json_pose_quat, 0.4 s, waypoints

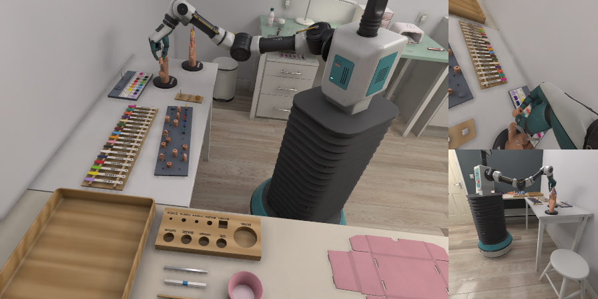R 559 -602 963, -1 1 -100, 100 -1 -1, 4, tips 15 34 124, 16 61 125, 7 45 64, -10 42 57, -21 41 52. Base. Camera 996 559 1516, -44 -60 -66, -85 53 8
{"arm": {"position": [0.559, -0.602, 0.963], "rotation": [0.006, -0.711, -0.703, -0.002], "gripper": 0.004, "thumb": [0.015, 0.034, 0.124], "index": [0.016, 0.061, 0.125], "middle": [0.007, 0.045, 0.064], "ring": [-0.010, 0.042, 0.057], "little": [-0.021, 0.041, 0.052]}, "base": [0.000, 0.000, 0.000]}

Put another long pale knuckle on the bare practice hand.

{"arm": {"position": [0.551, -0.636, 0.954], "rotation": [0.002, -0.714, -0.700, 0.002], "gripper": 0.000, "thumb": [0.016, 0.046, 0.121], "index": [0.018, 0.051, 0.122], "middle": [0.007, 0.045, 0.063], "ring": [-0.010, 0.043, 0.057], "little": [-0.022, 0.042, 0.051]}}
